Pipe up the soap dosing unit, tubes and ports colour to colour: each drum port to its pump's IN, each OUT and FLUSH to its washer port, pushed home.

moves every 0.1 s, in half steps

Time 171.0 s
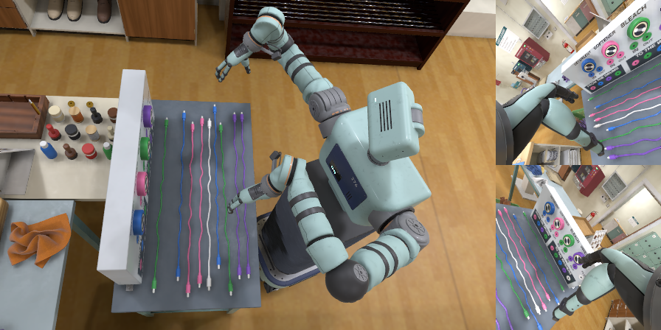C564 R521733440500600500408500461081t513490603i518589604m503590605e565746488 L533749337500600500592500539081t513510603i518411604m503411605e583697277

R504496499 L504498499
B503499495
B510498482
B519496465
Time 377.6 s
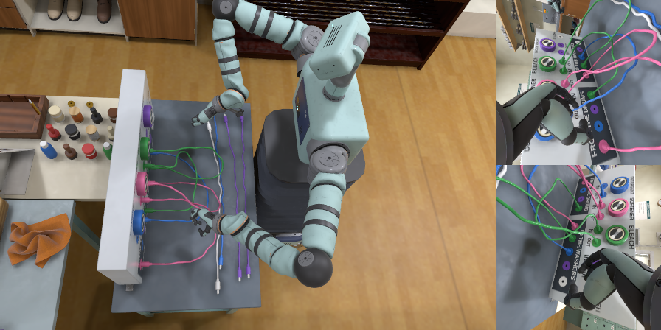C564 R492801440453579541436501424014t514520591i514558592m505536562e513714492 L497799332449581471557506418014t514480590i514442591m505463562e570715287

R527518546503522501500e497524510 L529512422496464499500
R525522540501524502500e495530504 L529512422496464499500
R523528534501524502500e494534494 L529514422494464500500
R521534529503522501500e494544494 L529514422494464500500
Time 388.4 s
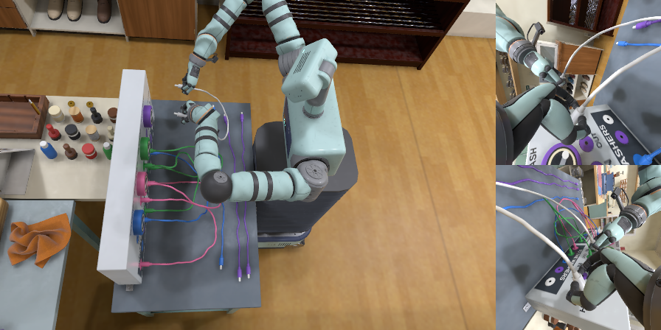C564 R476792466443582497504500400005t514526590i515549592m506538552e544714530 L478792435443582497505500400005t515474590i516451591m505462553e512735343

hold
hold
R488510490 L496518472
R473520478 L487540452
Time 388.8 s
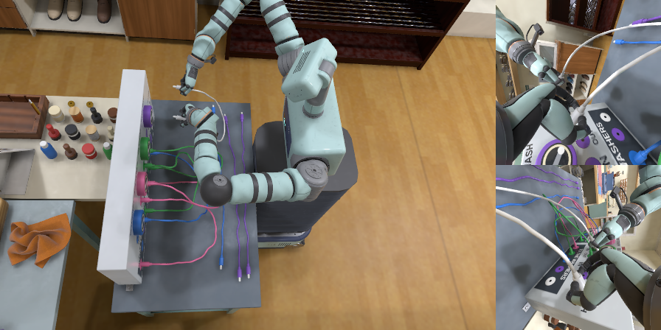C564 R473794465443582497504500400005t514526590i515549592m506538552e542715529 L476796431443582497505500400005t515474590i516451591m505462553e512736340

R468524471t501506498 L477560477
R469524473t501507497i501493497 L469574515
R468524477500500500500t501506498i501495498 L466580536
R469522479t501507497i501493497 L468580541t502493497i501507497
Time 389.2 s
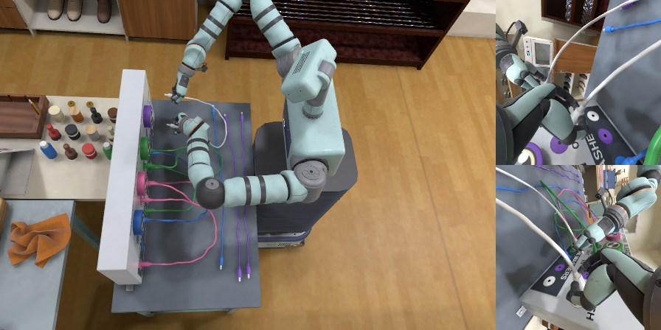C564 R465800459443582498504500400005t514526590i515549592m506538552e532719524 L469812434443582497505500400005t515474590i516451591m505462553e509749343

R469522479t501508497i501492496 L470578541t502492496i501508496
R468520477t502510496i502491495 L471576538501500502500t502490496i502509495
R472514482t501508497i501493496 L469572537i502510495
R476508487t502509496i502492495 L464564536t502488495i502511494
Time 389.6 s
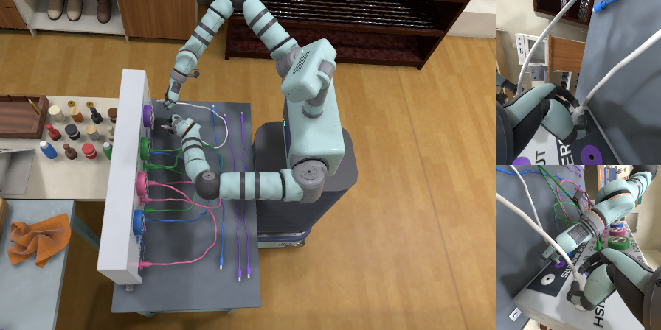C564 R459804456443582498504500400005t514526590i515549592m506538552e525724520 L462828442443582497505500400004t515473590i517451591m505462553e508763355

R478504493t501508497i501493496 L465542534
R480502499t501505498i501495498 L470518528
R491498499 L482502515
L495496504e501494515
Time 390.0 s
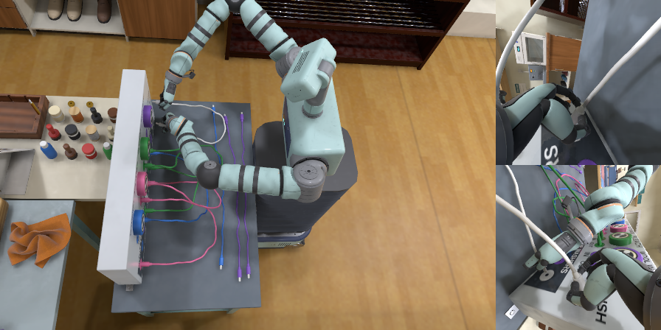C564 R455805455443582497504500400005t514526590i515549592m506538552e523726519 L455834448443582497505500400004t515473590i519451591m505462553e508766365

Lt502492497i498508496e500494506
Lt501495498i497505497
hold
Lt501495498i500505498
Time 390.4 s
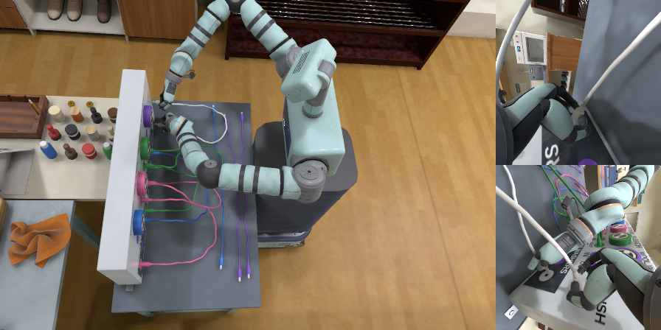C564 R455805455443582497504500400005t514526590i515549592m506538552e523726519 L455834448443582497505500400005t515474590i515451591m505462553e508765366

hold
hold
R496502495 L496506499
R491506493 L487512498
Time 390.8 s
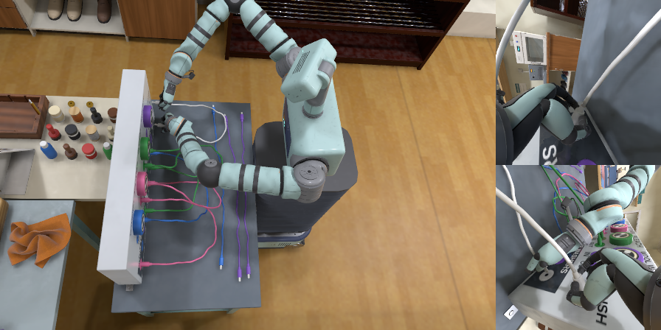C564 R454806455443582497504500400005t514526590i515549592m506538552e522727518 L454835448443582497505500400005t515474591i515451592m505462553e508766366

R488504496 L487508498
R490500497 L490500497501500502500
R490496497 L493498498
R493496498 L495496498
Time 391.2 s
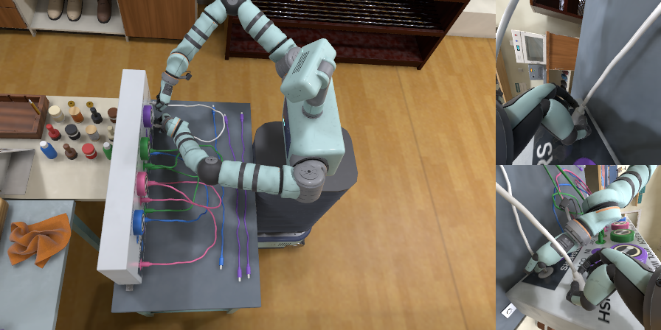C564 R451807455443582497504500400005t514526590i515549592m506538552e521729517 L451837448442582498504500400005t516474591i515451592m505462553e509766369

R497496497 L497496497t501494497i501505497
Rt501507498i501494497 Lt500492497i501506497
Rt501508497i501493496 Lt500491496i501507496
R497498499t501509496i502492495 Lt500490496i501508496
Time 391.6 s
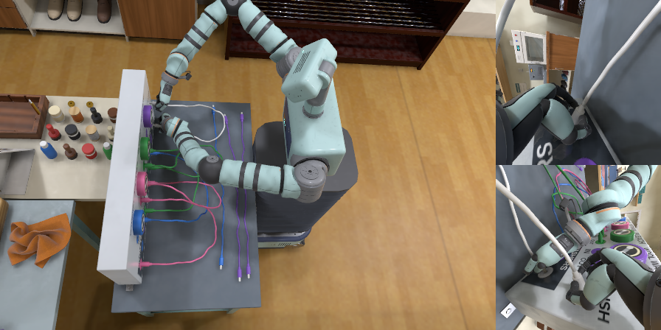C564 R451807454443582497504500400005t515526590i515549591m506538552e520729517 L451837448442582498504500400004t516474590i515451591m505462553e509766370

R497496499t501510495i502490494 L501494496t501489495i502510495
R497490499t501512495 L499486496t500488495
R497486497i501490494 L499480496
R495488498 L496482495
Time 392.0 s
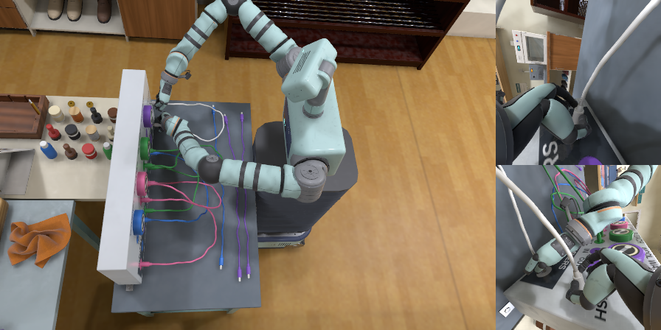C564 R451805454443582497504500400004t515527590i517549591m506538552e520728517 L451834448442582498504500400004t516473590i516451591m505462553e509765369

R493492498 L492488494
R492496496 L492496494
R492498494 L491500493
R490498497 L492500494
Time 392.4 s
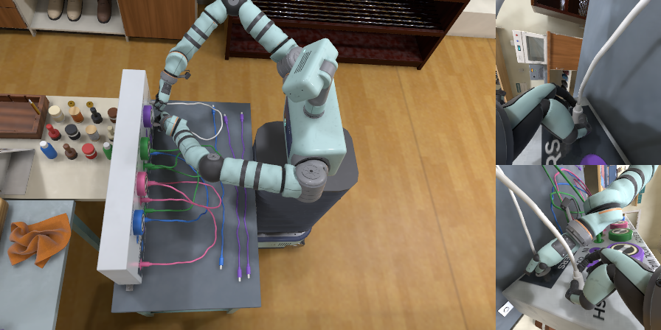C564 R450805454443582497504500400004t516527590i518549591m506538552e520729516 L450834448442582498504500400003t517472590i516451591m505462553e509764370

R489498500 L492498496
L494496496
R495496498
hold
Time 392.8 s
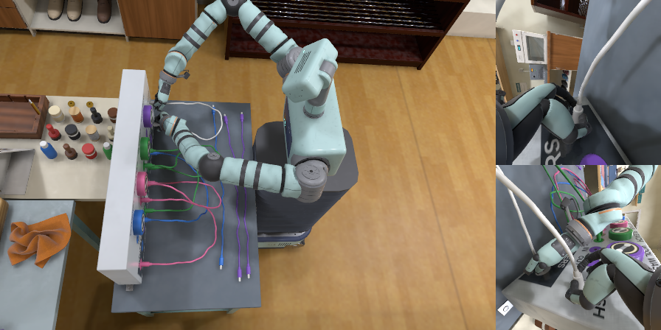C564 R449805454443582497504500400004t516527590i518549591m506538552e520729516 L449834448442582498504500400003t517472590i516451591m505462553e509764371

hold
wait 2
R499496496
R501494496
R499496496
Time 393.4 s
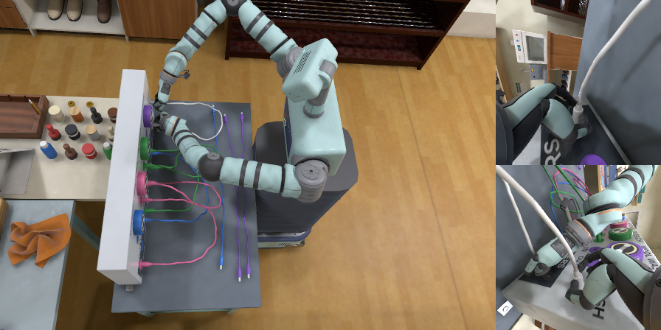C564 R450805454443582497504500400004t516527590i518549591m506538552e520729516 L449834448442582498504500400003t518472590i516451591m505462553e509764371

R494498496
R493498498 Lt498490496i502511495
R494498500
R493498498 L498496494
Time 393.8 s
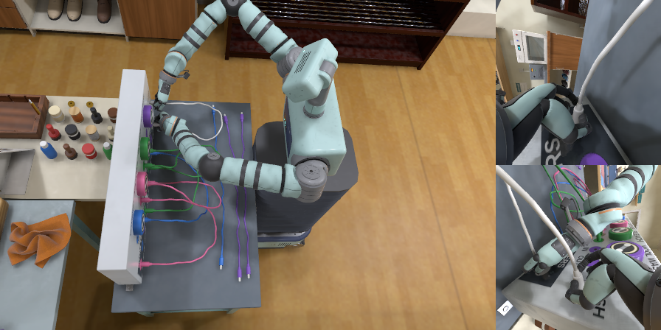C564 R449805454443582497504500400004t516527590i518549591m506538552e520729516 L449834448442581498504500400003t518472590i520452591m505462553e509764371

R494496496
hold
hold
hold
R499496498t499507497i499493496 L501496497t498493497i497508495
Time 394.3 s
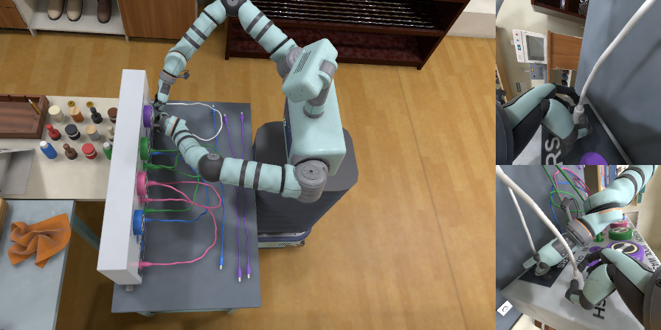C564 R449805454443582497504500400004t516527589i518549591m506538552e520729516 L449834448442582498505500400003t518473590i521452592m505462553e509764371

R502496499t500502499i500498499 L504496499t500498499i499502499
R504496499t500499500i501500500 L506496498t500501500i501500500
R506496500t500499500i501501500 L509496497t500501500i501499500
R515496499t500498500i500501500 L518496496t500502500i501498500
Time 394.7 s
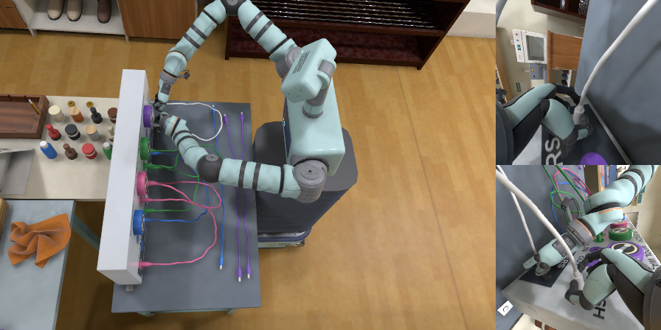C564 R450805454443582497504500400006t516525590i518550591m506538552e520728517 L449834448442582497505500400005t518475590i521451592m505462553e508764370

R522494501t500497500i500502500 L526494497t500502500i501498500
R522494501t500496500i500504500 L527494499t498505500i499492500m500501504
R519494500502498499500 L520494497t497504500i496493500m500500505
R511496500t499500500i498504500m500499504 L512496498t497501500i494495499m500500506
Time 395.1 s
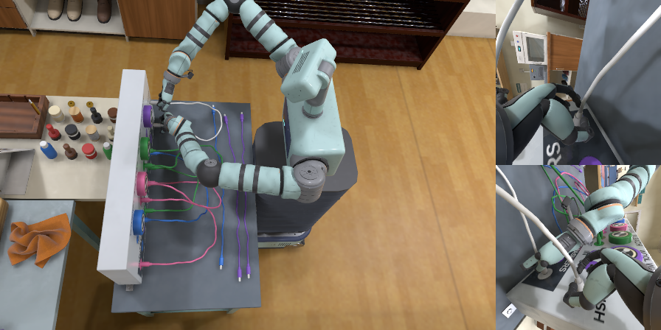C564 R453805455443582498505500400012t516521590i518554591m506538552e522726518 L454834448442582497505500400013t516479590i520444592m505463556e508765366

R504498499500500500500m500499505 Lm500500505
Rt499501501i498502500m500498507 Li497500500m500501504
Ri498501500m500499506 Li498500500m500500503
R504494499m500500505 Lm500500502
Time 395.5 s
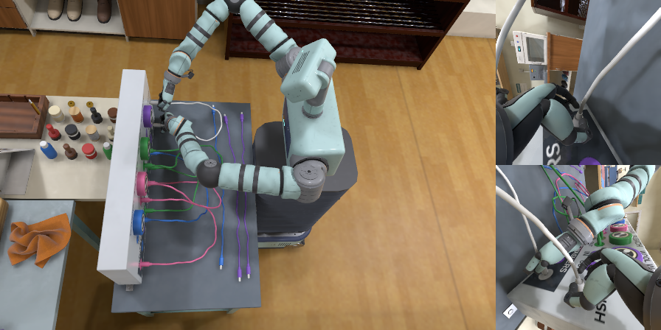C564 R454805455443582497505500400012t515522591i515557591m506536559e522727518 L454834448442582497505500400013t514478590i515443592m505463561e508765366

L505496496
Rt500505500i500495500 Lt500495500i500505500
R502494499 L502496495
Ri501495500 Li500505500
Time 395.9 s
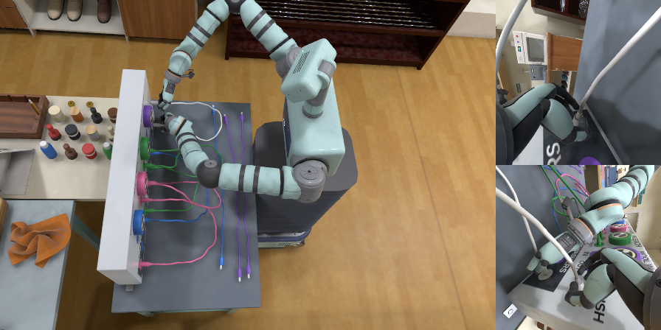C564 R454805455443582497505500400007t515525591i515553592m506537562e522726518 L454834447442582497505500400008t514475590i515446592m505463562e508765366

Rt500502500i501495500 Li500505500
R504496499i501495500 Lt500499500i500505500
Rt500501500i500495500 Lt500498500i500505500
Rt500502500i500495500 Lt500498500i501505500
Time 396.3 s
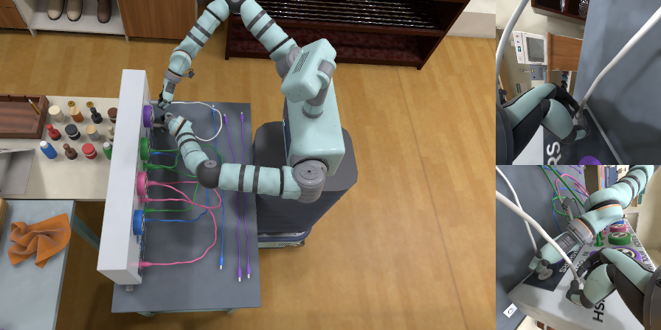C564 R454804455443582497505500400002t515528591i516548592m506537562e523726518 L454834447442582497505500400003t514473590i515451592m505463562e508765365

Rt500504500i499500500 Lt500497500i500500499
Rt500500499i500499499 L503496497t500496500i500499499
Rt500503498i501495498 Lt500501500i500502499
Rt501506496i502491495m500500497 Lt501498498i501506498m500500499
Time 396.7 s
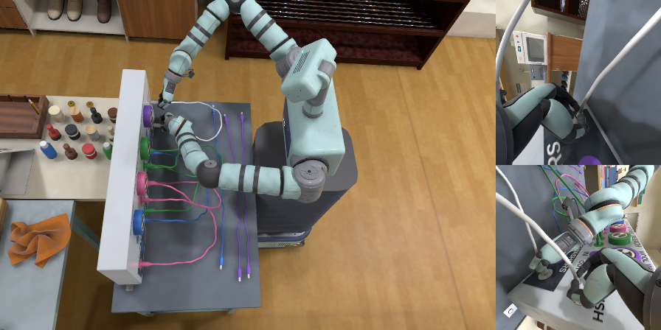C564 R454804455443582497505500400001t515529590i515547592m506537562e523726518 L454833447442582497505500400001t514471591i515451592m505463562e508765365

R501496497t501509495i502490494 L502496499t501495497i502510496m500500497
R499496496t501510495i502490494 L499496498t501492495i502511494
R495498498m500500497 L495498498t501491495m500500497
R489498498 L490498495m500500497
